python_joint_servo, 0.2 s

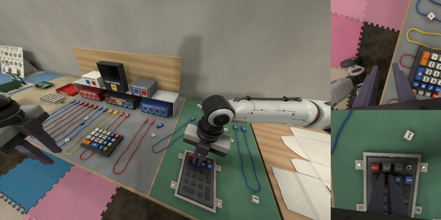R joints 86 48 -89 128 86 -90 114, 346 -167 47, 1 0 -100, -56 -83 -1, 7. L joints 92 70 -80 114 -85 100 -51, 398 336 126, 0 0 -100, 100 -9 0, 29. Torso joints 297. Base. Head -8 39. Camera 155 -12 477, 77 -11 -63, -14 -99 0
right.servo_j([1.493, 0.841, -1.546, 2.234, 1.503, -1.573, 1.983])
right.gripper.move(0.007)
left.servo_j([1.601, 1.230, -1.396, 1.988, -1.477, 1.751, -0.889])
left.gripper.move(0.029)
torso.move(0.297)
base.move(0.000, 0.000, 0.000)
head.move(-0.145, 0.683)

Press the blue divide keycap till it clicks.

right.servo_j([1.505, 0.842, -1.575, 2.228, 1.499, -1.552, 1.971])
right.gripper.move(0.008)
left.servo_j([1.602, 1.226, -1.395, 1.984, -1.476, 1.754, -0.889])
torso.move(0.296)
